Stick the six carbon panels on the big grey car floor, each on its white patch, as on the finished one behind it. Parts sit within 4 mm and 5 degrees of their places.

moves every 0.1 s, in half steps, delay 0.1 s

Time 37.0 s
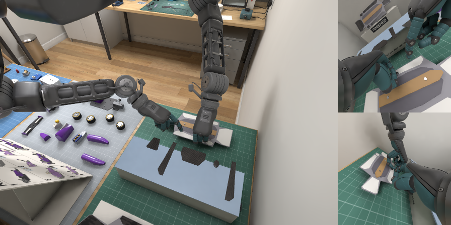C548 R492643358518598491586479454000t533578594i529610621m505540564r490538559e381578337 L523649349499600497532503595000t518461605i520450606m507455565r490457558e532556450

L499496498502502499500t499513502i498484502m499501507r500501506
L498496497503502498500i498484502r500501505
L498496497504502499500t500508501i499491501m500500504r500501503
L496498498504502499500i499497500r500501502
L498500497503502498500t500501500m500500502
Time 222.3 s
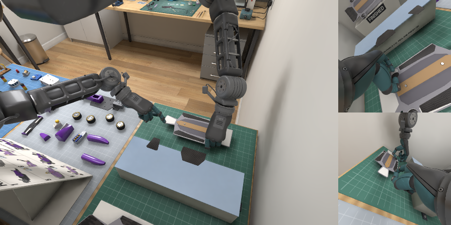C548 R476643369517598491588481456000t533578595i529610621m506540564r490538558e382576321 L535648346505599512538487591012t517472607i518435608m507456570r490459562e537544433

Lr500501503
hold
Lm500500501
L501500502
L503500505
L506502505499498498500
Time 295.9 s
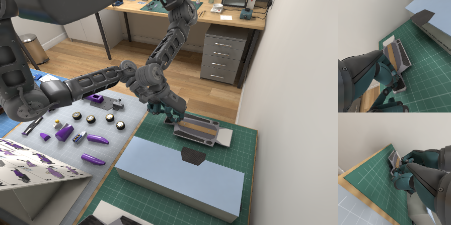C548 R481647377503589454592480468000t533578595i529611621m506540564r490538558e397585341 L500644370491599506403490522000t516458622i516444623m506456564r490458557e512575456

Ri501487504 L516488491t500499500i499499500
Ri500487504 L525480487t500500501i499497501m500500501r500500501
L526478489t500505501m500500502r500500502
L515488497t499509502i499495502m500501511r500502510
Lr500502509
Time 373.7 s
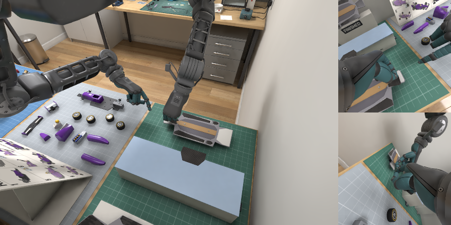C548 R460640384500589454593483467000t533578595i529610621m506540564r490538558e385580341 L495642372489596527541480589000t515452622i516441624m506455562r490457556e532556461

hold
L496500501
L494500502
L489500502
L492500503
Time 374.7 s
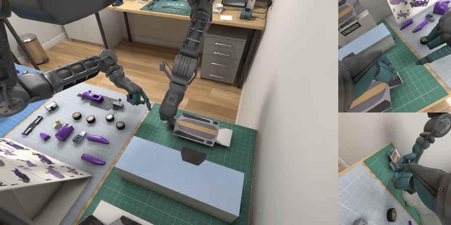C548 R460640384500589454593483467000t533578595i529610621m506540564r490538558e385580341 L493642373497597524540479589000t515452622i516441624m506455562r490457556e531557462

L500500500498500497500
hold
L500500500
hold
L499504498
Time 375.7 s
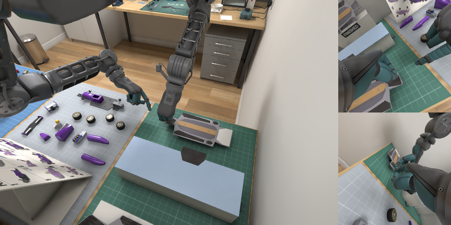C548 R460640384500589454593483467000t533578595i529610621m506540564r490538558e385580341 L492643373500597523539479590000t515452622i516441624m506455562r490457556e531558462

hold
hold
L500500500500494500500
L500500500500490500500
L498502501
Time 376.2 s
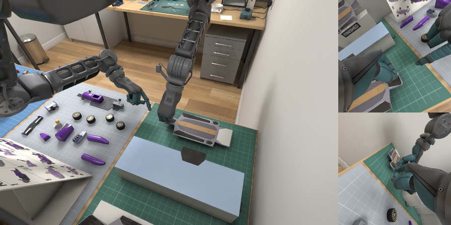C548 R460640384500589454593483467000t533578595i529610621m506540564r490538558e385580341 L492643372500597523538479590000t515452622i516441624m506455562r490457556e531558462

L500502500
L500502500
hold
hold
L498502501497500492500
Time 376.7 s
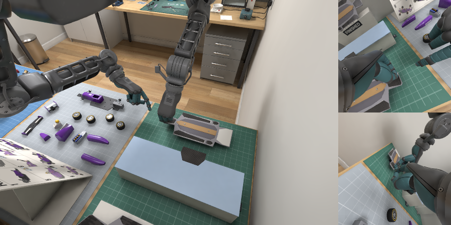C548 R460640384500589454593483467000t533578595i529610621m506540564r490538558e385580341 L492643372499597523535479591000t515452622i516441624m506455562r490457556e530558462

L497504502494500485500
L495504503493500483500
L497504502491500484500t502493498
hold
L500500500499500496500
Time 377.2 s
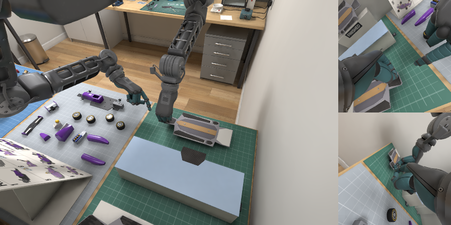C548 R460640384500589454593483467000t533578595i529610621m506540564r490538558e385580341 L491644373510598518533480592000t515452622i516441624m506455562r490457556e528561464

hold
L500502500500500500500
hold
hold
Lt501494497i501509497
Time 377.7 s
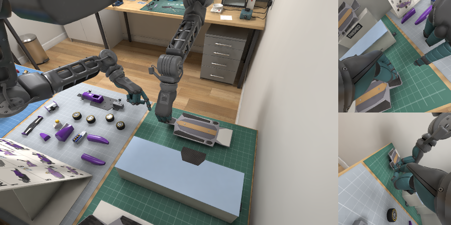C548 R460640384500589454593483467000t533578595i529610621m506540564r490538558e385580341 L492644373512598517532480592000t516452623i516441624m506455562r490457556e528561464

L500500500t500498499i500503499
Lt500501500i500499500
Lt500503500i500497500
Lt500505500i500495500
hold
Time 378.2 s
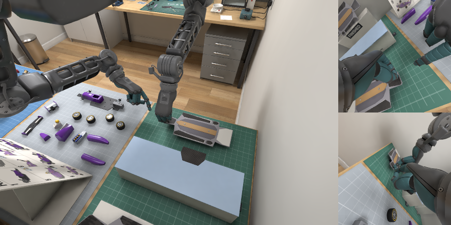C548 R460640384500589454593483467000t533578595i529610621m506540564r490538558e385580341 L492644373512598518532479592000t515453623i516440624m506455562r490457556e528561464

hold
Li500495501
hold
Li500495501
L499500498
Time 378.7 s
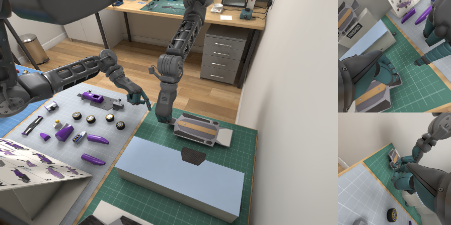C548 R460640384500589454593483467000t533578595i529610621m506540564r490538558e385580341 L492644373512598518532479592000t515457622i517438624m506455562r490457556e528561464

Li499495501
L499500498
hold
Li499495502
hold
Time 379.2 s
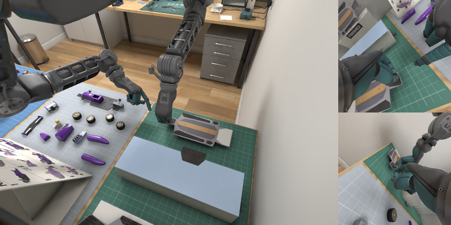C548 R460640384500589454593483467000t533578595i529610621m506540564r490538558e385580341 L491644373512598518532479592000t515457622i516437624m506455562r490457556e528561464

hold
L501502497
L499502496
L498502494
L497502492i499494501
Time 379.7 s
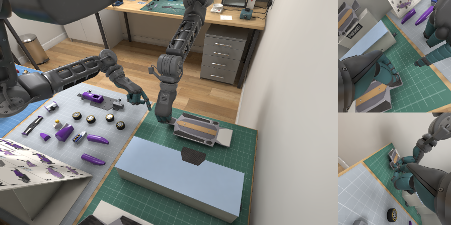C548 R460640384500589454593483467000t533578595i529610621m506540564r490538558e385580341 L491644372512598518533480592000t515457622i516437624m506455562r490457556e528561464

L498502494t500504501i500500499m500501502r500501502
L499502496t500510501i500504499m500501506r500501505
L499504496t500510502i500506500m500500507r500503506
L497504495t500508501i500504500m500500506r500502506
L498502497m500499504r500501505
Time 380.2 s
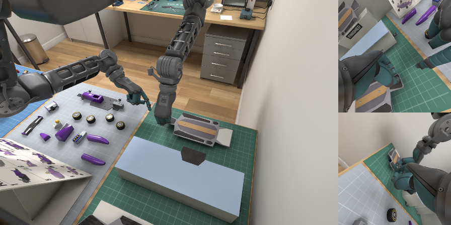C548 R460640384500589454593483467000t533578595i529610621m506540564r490538558e385580341 L491644370512598518532479592004t515465624i515435625m507456567r490459560e527562462

Lt500503500m500500502r500500504
Li500500501m500500502
Lm500500502
Lt500501500i500499500r500500501
L500494500m500500502
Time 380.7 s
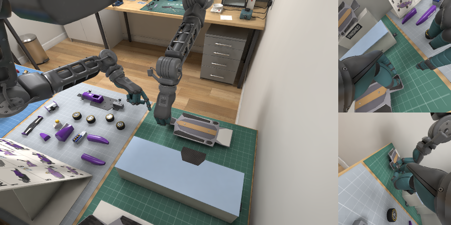C548 R460640384500589454593483467000t533578595i529610621m506540564r490538558e385580341 L491645370512598518532479592008t515470624i516437626m507456572r490460566e527562462

L499488498
L499480498
L499474496500496500500
L507476488504474502500
L514482481507452507500e487516492
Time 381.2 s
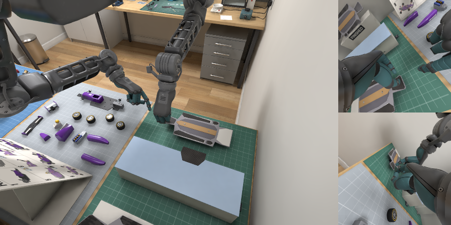C548 R460640384500589454593483467000t533578595i529610621m506540564r490538558e385580341 L491640369511598518529479593009t515470624i516436625m507456574r490460566e528561462

L516486477510440508500e482520488
L519486478509438506500e480522485
L516486477509440506500
L517486479509440506500
L519486478509440506500
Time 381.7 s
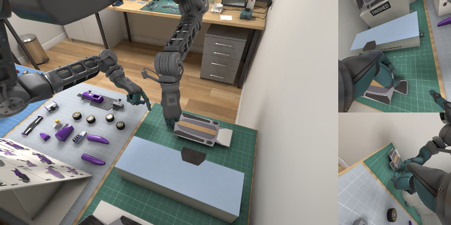C548 R460640384500589454593483467000t533578595i529610621m506540564r490538558e384580341 L494636364491596528479471593009t515470624i516436625m507456574r490460566e523566459

L517488479509440506500
L517486479509440506500
L518486480509438506500e482514471
L518486480509440506500
R504500499 L518486480509440506500
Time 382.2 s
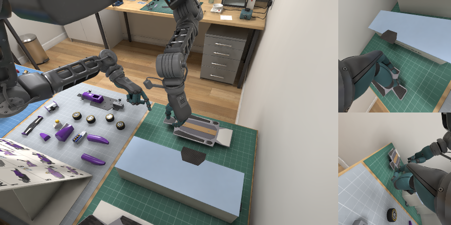C548 R460640384500589454593483467000t533578595i529610621m506540564r490538558e384580341 L498632358469592525435461565009t515470624i516436625m507456574r490460566e517571453

R523504491 L515486480507440507500
R544508482 L516490481506440508500
R560510478 L518494480501442512500
R565512478499498498500 L516498481496442515500e479512490
R561510480 L518502483492442517500
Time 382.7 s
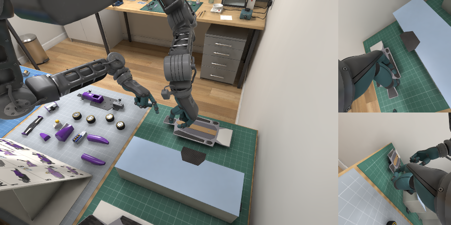C548 R469642380500589454593483467000t533578595i529610621m506540564r490538558e388582341 L502629352451587506415451519009t515470624i516436625m507456574r490460566e511576446

R554508480 L519504482491442518500
R536510485e526508492 L516506481489444520500
R520512491 L516506481488444518500
R509512496 L516506481488442518500
R504512499 L515506483488442518500
